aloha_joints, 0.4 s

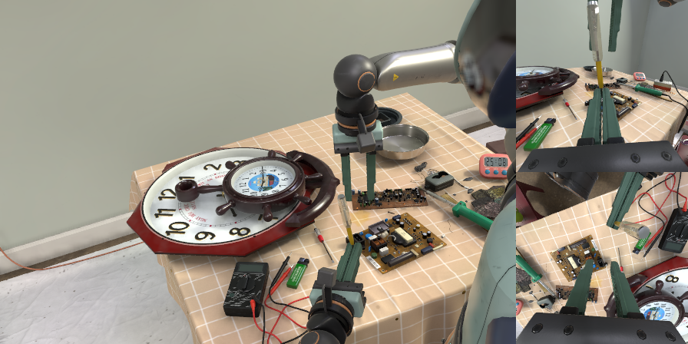R joints 110 73 -95 123 -77 99 -61, 341 -303 707, 0 0 -100, 93 37 0, 28. L joints 47 12 -86 96 -18 3 -106, 333 -233 631, 8 -100 0, -99 -8 15, 2. Torso joints 24. Camera 115 408 1247, 44 -72 -53, -89 -44 -14
[0.812, 0.212, -1.497, 1.671, -0.322, 0.057, -1.848, 0.02, 1.927, 1.279, -1.655, 2.148, -1.341, 1.729, -1.063, 0.35, 0.024]

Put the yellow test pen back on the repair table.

[0.839, 0.215, -1.524, 1.673, 0.053, 0.053, -1.412, 0.00, 1.940, 1.212, -1.681, 2.110, -1.338, 1.713, -1.532, 0.36, 0.025]
